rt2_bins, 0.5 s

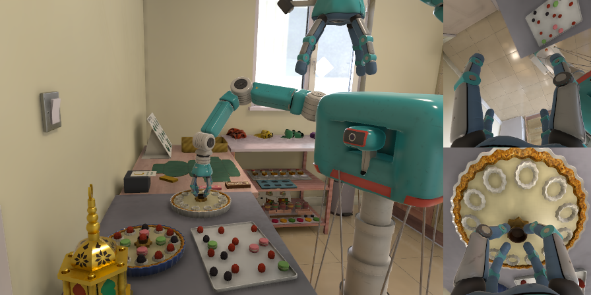R 443 -474 820, 4 0 -100, -25 97 -1, 36, tips 0 -25 124, 23 0 123, 0 25 124, -25 0 124. L 523 220 1296, 0 0 -100, 0 -100 0, 126, tips 0 73 123, 73 0 123, 0 -73 123, -73 0 123. Base. Camera 952 605 1272, -47 -85 -21, -88 48 2

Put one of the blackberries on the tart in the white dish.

0 139 155 152 128 128 133 169 128 127 128 129 128 128 128 129 127 128 128 127 128 128 128 128 128 128 0 128 128 128 128 128 128 128 128 128 128 128 128 128 128 128
